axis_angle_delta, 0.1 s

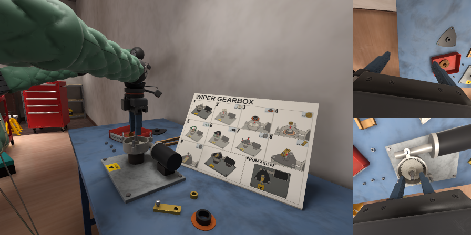R 656 -295 996, 0 0 -100, 16 -99 0, 39. L 809 275 1124, 0 0 -100, 0 -100 0, 110. Camera 518 -903 1183, 44 87 -22, 90 -44 3

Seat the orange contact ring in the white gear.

right position: 0.2 -0.2 2.9; rotation: 0.07 0.34 -0.94 0.3; gripper: 4.9
left position: 0.0 0.0 0.0
